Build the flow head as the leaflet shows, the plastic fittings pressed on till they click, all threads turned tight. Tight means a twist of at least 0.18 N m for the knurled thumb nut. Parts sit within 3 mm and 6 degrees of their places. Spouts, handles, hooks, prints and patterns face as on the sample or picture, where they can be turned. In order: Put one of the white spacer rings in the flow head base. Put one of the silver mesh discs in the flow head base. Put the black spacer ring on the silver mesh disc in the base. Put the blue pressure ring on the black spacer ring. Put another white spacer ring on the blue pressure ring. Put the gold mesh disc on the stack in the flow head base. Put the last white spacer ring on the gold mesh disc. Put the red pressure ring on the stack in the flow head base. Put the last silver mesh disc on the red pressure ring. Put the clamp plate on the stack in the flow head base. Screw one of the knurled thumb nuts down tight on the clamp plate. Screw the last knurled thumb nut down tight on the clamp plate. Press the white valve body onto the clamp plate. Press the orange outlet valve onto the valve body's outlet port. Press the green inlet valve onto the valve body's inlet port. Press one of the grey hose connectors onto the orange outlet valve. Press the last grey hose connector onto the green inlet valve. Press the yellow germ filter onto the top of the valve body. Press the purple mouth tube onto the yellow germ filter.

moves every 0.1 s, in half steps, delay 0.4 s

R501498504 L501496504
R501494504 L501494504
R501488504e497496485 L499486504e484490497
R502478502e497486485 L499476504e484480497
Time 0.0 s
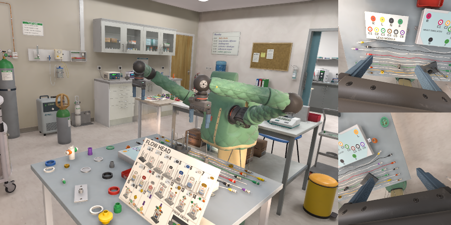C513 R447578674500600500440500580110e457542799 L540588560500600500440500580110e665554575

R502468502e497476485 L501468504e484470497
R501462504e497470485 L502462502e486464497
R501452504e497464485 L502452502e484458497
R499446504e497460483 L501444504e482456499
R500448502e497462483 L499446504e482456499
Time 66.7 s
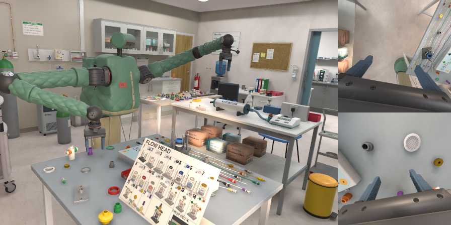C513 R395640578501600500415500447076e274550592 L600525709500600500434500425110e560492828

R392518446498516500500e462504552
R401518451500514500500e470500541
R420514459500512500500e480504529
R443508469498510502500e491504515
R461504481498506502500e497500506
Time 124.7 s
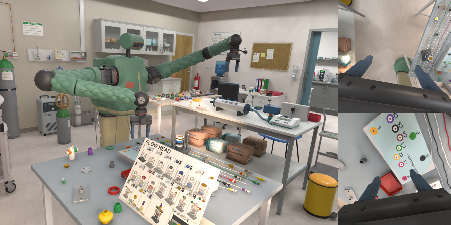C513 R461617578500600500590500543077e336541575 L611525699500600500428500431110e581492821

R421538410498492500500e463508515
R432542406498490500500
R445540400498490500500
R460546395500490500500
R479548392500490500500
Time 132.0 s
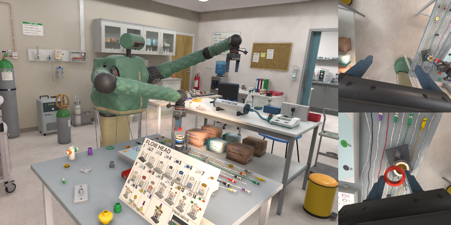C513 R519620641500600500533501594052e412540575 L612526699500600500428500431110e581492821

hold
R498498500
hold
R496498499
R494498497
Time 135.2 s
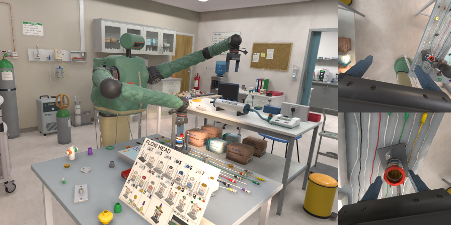C513 R522631644500600500532500595068e419547577 L611526699500600500428500431110e581492821

R397494430500510500500e386498469
R388514424502512500500e382510476
R388524424500512500500e378516480
R391530429500510500500e380522488 Le507504483
R395526430500508500500e379516494
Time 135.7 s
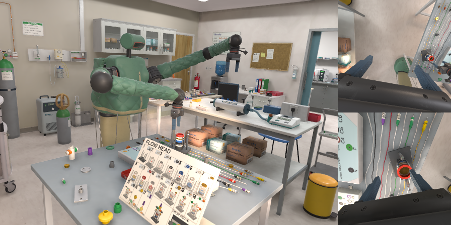C513 R512618637500600499537500593076e407539574 L612526699500600500428500431110e581492821

R391534429500510502500e378522502
R391526427500510502500e377516508 Le504498480
R390528425500510500500e375520514
R390526425500510500500e379514518
R385536426500510500500e383518527
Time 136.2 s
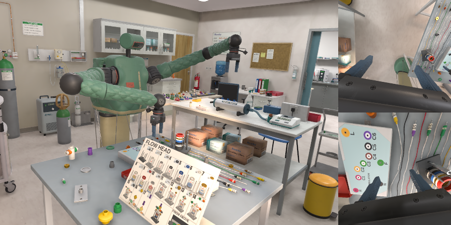C513 R485624619501600500545500589076e371542569 L611526699500600500428500431110e581492821

R390530425500508500500e388514532
R394526426500508500500e398510536
R391528427500510502500e397512540
R391530427498510502500e407512542
R391530427498510500500e412508545
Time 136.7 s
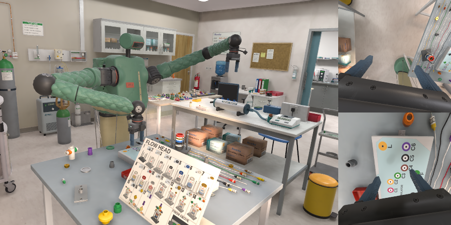C513 R452634597501600500554499584076e335546575 L611526699500600500428500431110e581492821

R393528430500510500500e425506543
R393526430500510502500
R395526430500510500500
R400526433498510500500
R415522444498508500500
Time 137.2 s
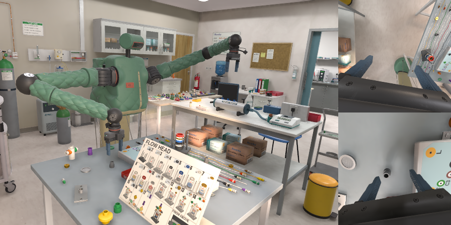C513 R423642577501600500561500579076e305549588 L611525699500600500428500431110e581492821

R435516456
R453510469500504502500
R473504483
R491500496
hold
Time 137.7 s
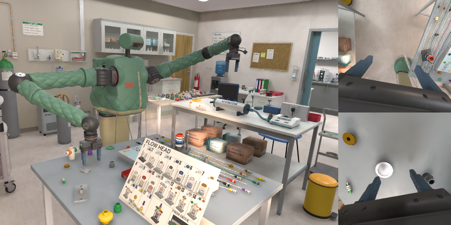C513 R399649560501600500567499574076e286550601 L611525699500600500428500431110e581492821

hold
hold
hold
hold
R501494504
hold
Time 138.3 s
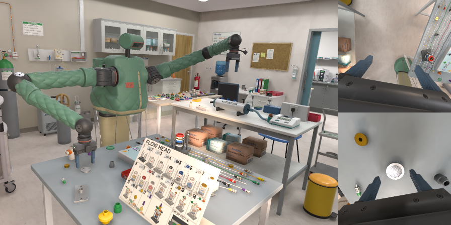C513 R392651556500600500569500573076e283550603 L611525699500600500428500431110e581492820

R501494504
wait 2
R499508504500500500493
R499520504
R499526504
R499528504
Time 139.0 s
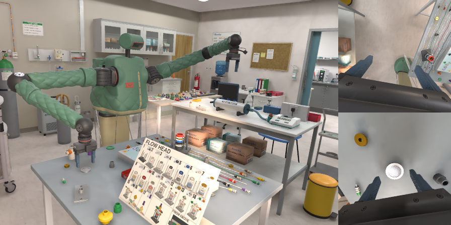C513 R392651556500600500569500573076e283550603 L611525699500600500428500431110e581492821

R501522504
R501514504
hold
hold
R500496502498500500478
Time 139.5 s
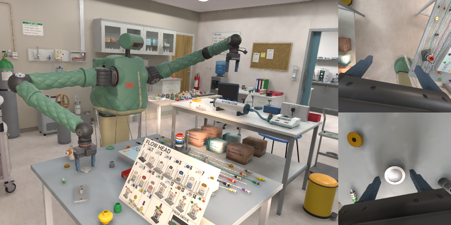C513 R392658556500600500569500573076e285551602 L611525699500600500428500431110e581492820

hold
R500498502500500500500
hold
R500498502500500500493
R500498502500500500504
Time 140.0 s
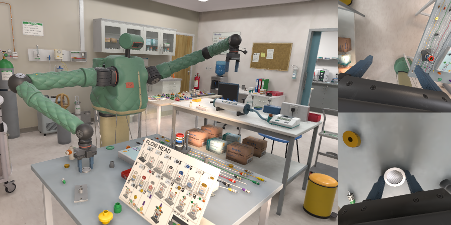C513 R392659556500600500569500573052e285551602 L611525699500600500428500431110e581492821

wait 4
R500480502
R503462505
R519448516
R539444532500496500500
R568448549500492500500
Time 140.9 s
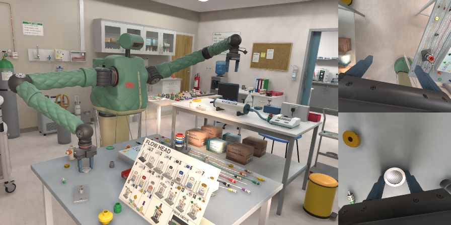C513 R392659556500600500569500573052e286551602 L611525699500600500428500431110e581492820

R594458566500490500500e560494450
R605466572500490500500e578492441
R606468574500490500500e586492441
R606470576500490500500e596498440
R604468576500490500500e600494441
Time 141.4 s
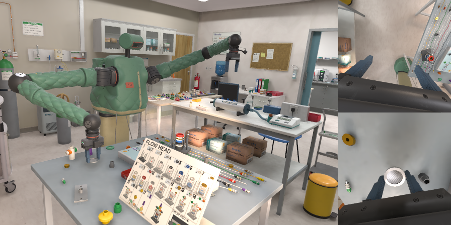C513 R403646564500600500566500575052e287550600 L611525699500600500428500431110e581492821

R604468576500490498500e610490443
R606468576500490498500
R604470576502490500500
R604470574502490500500
R606470574500490500500e634492457
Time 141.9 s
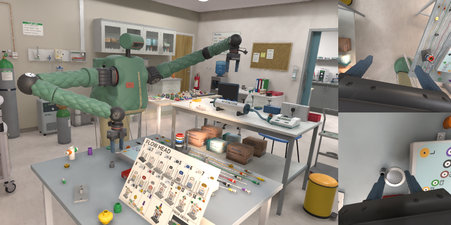C513 R432639583500600499559501581052e307548586 L611526699500600500428500431110e581492821

R602470574500490498500e636490468
R606468576500490498500e641488473 Le503496484
R602470574500490500500e642492481
R602470574500490500500e644494490
R602468574500490498500e641490497 Le505502483
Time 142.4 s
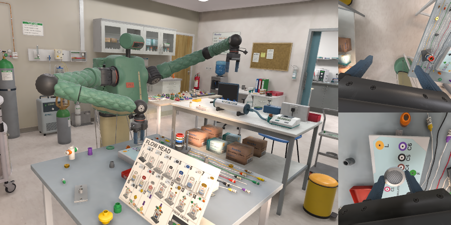C513 R461631603500600500551500586052e338546574 L611526699500600500428500431110e581492821

R602470574500490498500e641492506
R605468572500492498500e640488512
R599476571500492500500e635498519
R599470569500490498500e631494526
R588482565500490498500
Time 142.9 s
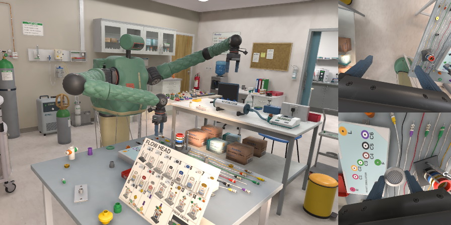C513 R490623623500600500542500591052e375542569 L612525699500600500428500431110e581493821

R572488552500492498500
R546504535500494498500
R523514518
R507510505
hold
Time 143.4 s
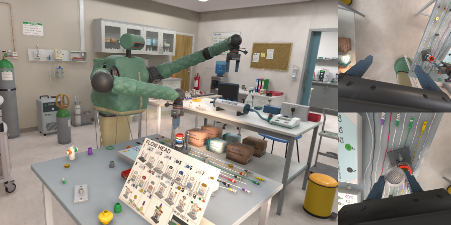C513 R517618641500600500535500594052e409539574 L612526699500600500428500431110e581492821

R496498499
hold
R498498502
hold
R496498499
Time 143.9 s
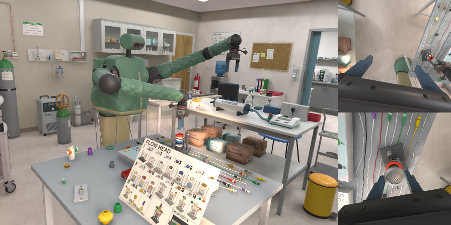C513 R522620644500600500533500595052e418541577 L611526699500600500428500431110e581492821

R494498497
R494498499
hold
hold
hold
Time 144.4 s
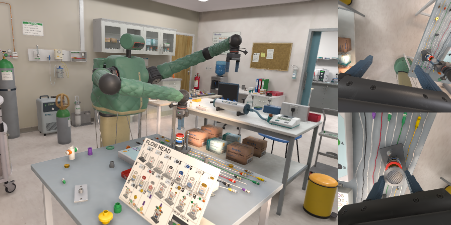C513 R522620644500600500533500595052e418541577 L612526699500600500428500431110e581492821

R498510500
R496524499
R496532499
R498532500
R498526500
R496518499
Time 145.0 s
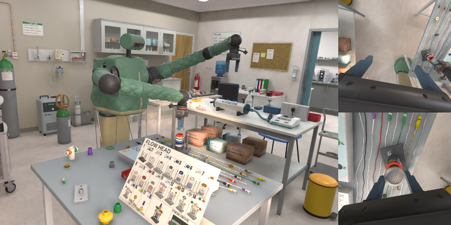C513 R522620644500600500533500594052e418542577 L611526699500600500428500431110e581492821

R496508499e509508504
Re511500504
hold
hold
R498498500
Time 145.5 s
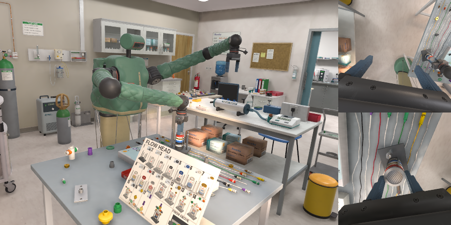C513 R522629644500600500533500595052e418546577 L611526699500600500428500431110e581492821

hold
hold
hold
R498498500
hold
hold
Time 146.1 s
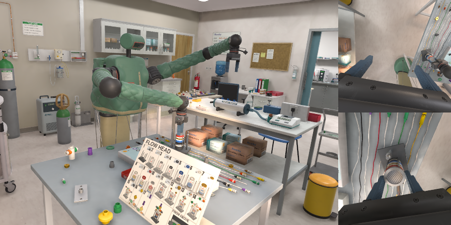C513 R522630644500600500533500595052e418545577 L611526699500600500428500431110e581492821

R498498500500500500516 L494508491500498500460
R498496500 L492522476500494500460
R496482499 L491542460500490500460
R494464497500500500510 L490556445500488500466
R486444487500504500500 L486574430500484500500e516500426
R470440474500508500500 L486584420500480498500
R441454444500514498500 L483590416500480498500
R417480420500518500500 L483590416498480500500e518518404
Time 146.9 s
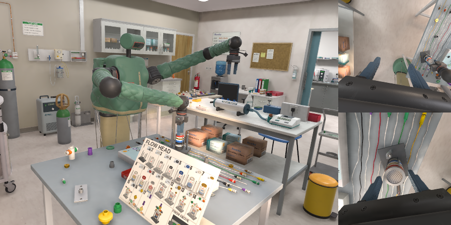C513 R522629644500600500533500594068e418545577 L611531694500600500430500428068e582493817

R405496407500520500500 L485590414498480500500e516520401
R405504407500518500500 L487590414498478500500e515526395
R407506408500518500500 L487592416498478500500e512528392
R406508405500518500500 L489594417500480500500e508534388
R407506408500516500500 L489590419500480500500e504538387
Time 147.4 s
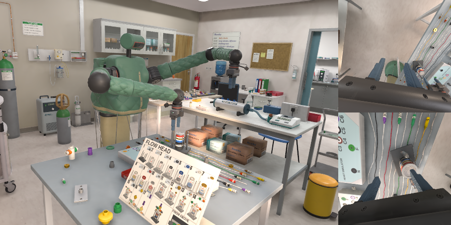C513 R513618635500600500540500592078e401539572 L608552676500600501442501419049e586494799

R406508405500518502500 L487594416498480498500e501542384
R407508408500518502500 L487590416498480498500e499550386
R406506405500518500500 L487594416498480500500e494552379
R407506408500516500500 L487592416498480500500
R407506408498516502500e409510520 L489592417498480498500
